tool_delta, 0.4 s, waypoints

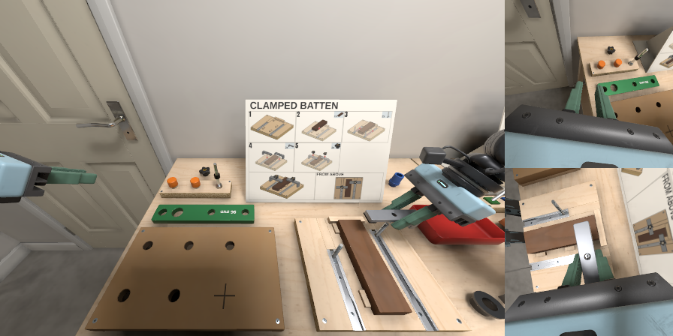R 313 322 214, -47 88 0, -1 -1 100, 25. L -350 236 254, 25 71 66, 93 0 -36, 24. Base. Head 0 40. Camera 420, 0 64 77, 100 0 0

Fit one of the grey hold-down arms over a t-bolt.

R496498510500500500475 L500500500 E500500
